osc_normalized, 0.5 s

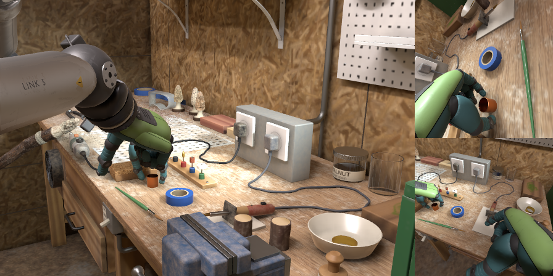R 376 42 933, -33 39 -86, 76 65 0, 61, tips 15 -5 124, 15 98 126, 6 44 74, -10 40 66, -22 39 60. L 315 359 784, 5 20 -98, -97 26 0, 25, tips 15 -19 124, 15 -75 126, 6 -43 74, -10 -40 66, -21 -39 59. Camera 583 -591 1162, -13 95 -27, 99 14 1

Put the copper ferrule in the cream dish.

[0.000, 0.000, 0.000, 0.000, 0.000, 0.000, -0.26, 0.000, 0.000, 0.000, 0.000, 0.000, 0.000, 0.000, 0.000, 0.000, 0.000, 0.000, 0.000, 0.000, 0.000, 0.000, -0.003, 0.000, -0.007, 0.000, 0.000, 0.000, 0.67, 0.006, -0.037, 0.000, 0.005, 0.047, 0.001, 0.000, 0.000, 0.000, 0.000, 0.000, 0.000, 0.000, 0.000, 0.000]
